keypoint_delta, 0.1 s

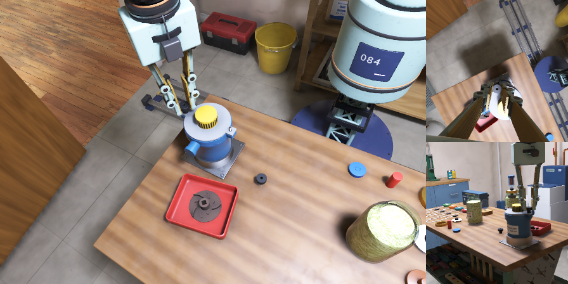R -126 497 454, 0 100 0, 90 0 43, 24. Camera 1481, -9 83 55, 99 11 0

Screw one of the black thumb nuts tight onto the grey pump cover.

R500500500520500517480500483
